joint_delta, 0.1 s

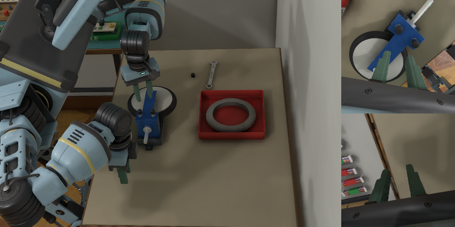R joints 138 79 -91 134 -77 99 -124, 359 -340 168, 0 0 -100, 1 100 0, 30. L joints 138 15 -92 115 -75 86 37, 369 1 167, 0 0 -100, -89 -46 -1, 28. Torso joints 345. Base. Camera 678 -1379 1322, -12 74 -66, 99 9 -9

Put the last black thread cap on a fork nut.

L493590499526494518440500 B500500500
